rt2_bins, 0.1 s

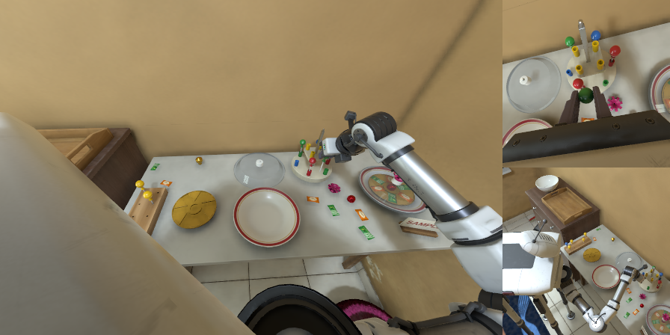R 771 81 949, 46 35 -81, 61 -79 1, 25. Base. Head 34 44. Camera 238 46 1332, 60 40 -69, 56 -83 0

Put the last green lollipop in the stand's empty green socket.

0 140 124 125 127 129 119 208 128 128 128 128 128
